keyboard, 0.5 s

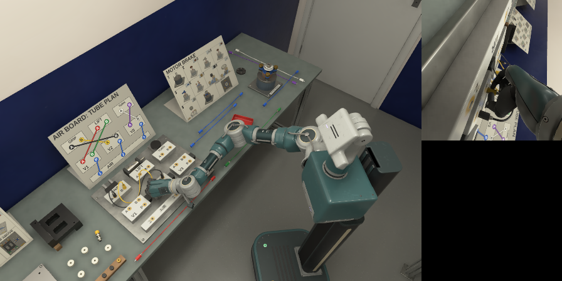R -256 1229 719, -48 50 73, -84 0 -55, 2, tips 17 33 107, 18 56 109, 6 45 62, -10 43 56, -22 42 51. Base. Camera 2100, 0 79 62, 100 0 0

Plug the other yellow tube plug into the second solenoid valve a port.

> a1 r3 z5 thumb -3 -19 9 index -4 18 10
